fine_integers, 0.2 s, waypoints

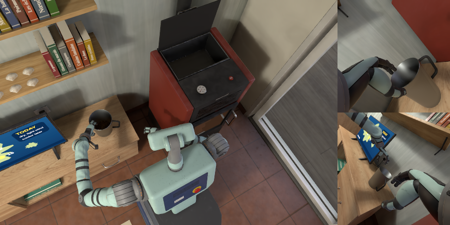R 398 -30 276, 29 27 -92, 75 53 39, 50, tips 12 8 104, 20 70 105, 5 71 105. L 607 247 218, 28 -27 -92, -76 52 -38, 50, tips 13 -8 104, 20 -70 105, 5 -71 105. Camera -91 245 1810, 33 -27 -90, -48 -87 8
39826,-3024,27574,13435,26264,5770,4990,1243,809,10436,1976,7047,10542,527,7070,10496,60654,24721,21767,-13650,26278,-5614,4964,1271,-827,10436,1975,-7042,10542,526,-7060,10493

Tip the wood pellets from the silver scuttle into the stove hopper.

39870,-3026,27433,13448,26280,5756,5033,1232,833,10434,1974,7061,10543,524,7082,10491,60700,24631,21354,-13620,26376,-5478,4968,1286,-831,10434,1973,-7062,10543,523,-7073,10488
